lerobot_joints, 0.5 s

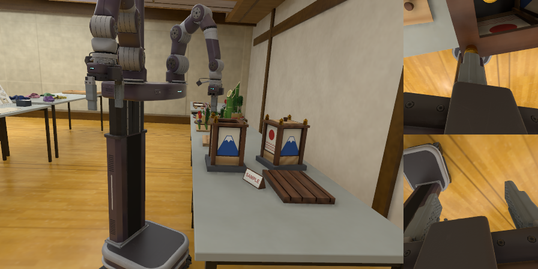R joints 60 28 1 118 0 33 -60, 239 -500 349, 0 0 -100, 0 -100 0, 94. L joints -8 5 39 119 1 16 15, 320 149 291, 1 0 -100, 13 -99 0, 0. Torso joints 874. Base. Camera 846 -1058 443, -43 88 -22, 89 45 5
{"right_j1.pos": 60.1, "right_j2.pos": 27.8, "right_j3.pos": 0.9, "right_j4.pos": 118.2, "right_j5.pos": 0.0, "right_j6.pos": 33.2, "right_j7.pos": -60.1, "right_grip.pos": 100, "left_j1.pos": -8.4, "left_j2.pos": 5.4, "left_j3.pos": 39.3, "left_j4.pos": 119.1, "left_j5.pos": 0.7, "left_j6.pos": 15.8, "left_j7.pos": 15.1, "left_grip.pos": 0, "t1.pos": 874.5, "forward.pos": 0.0, "left.pos": 0.0, "turn_left.pos": 0.0}

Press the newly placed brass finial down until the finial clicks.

{"right_j1.pos": 60.0, "right_j2.pos": 27.8, "right_j3.pos": 0.9, "right_j4.pos": 118.1, "right_j5.pos": -0.1, "right_j6.pos": 33.3, "right_j7.pos": -59.9, "right_grip.pos": 100, "left_j1.pos": -8.3, "left_j2.pos": 7.0, "left_j3.pos": 40.4, "left_j4.pos": 118.2, "left_j5.pos": 0.9, "left_j6.pos": 14.0, "left_j7.pos": 14.8, "left_grip.pos": 0, "t1.pos": 874.2, "forward.pos": 0.0, "left.pos": 0.0, "turn_left.pos": 0.0}
